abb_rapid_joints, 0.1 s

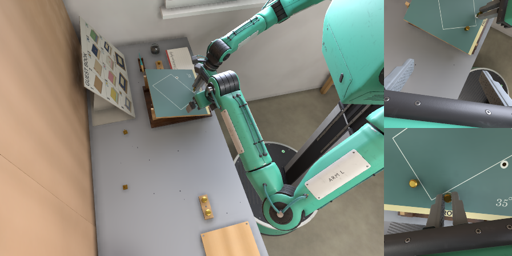R joints 14 40 -43 105 28 -62 15, 529 -219 91, 42 17 -89, 49 -87 6, 13. L joints 38 23 -55 112 45 -86 5, 515 2 257, 21 -37 -91, -87 -50 1, 110. Torso joints 854. Base. Camera 588 581 1019, -4 -53 -85, -100 0 4
T_ROB_R: MoveAbsJ [13.7,39.7,-43.1,105.4,27.8,-62.4,15.2], vmax, fine, tool0;
T_ROB_R: g_MoveTo 12.6;
T_ROB_L: MoveAbsJ [38.1,23.1,-55.4,112.0,44.9,-86.1,5.3], vmax, fine, tool0;
T_ROB_L: g_MoveTo 110.0;
Set_torso [854.2];
Set_base [0.0,0.0,0.0];

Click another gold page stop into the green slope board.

T_ROB_R: MoveAbsJ [13.7,39.5,-43.2,105.1,27.7,-62.2,15.2], vmax, fine, tool0;
T_ROB_R: g_MoveTo 0.0;
Set_base [0.1,0.0,0.0];
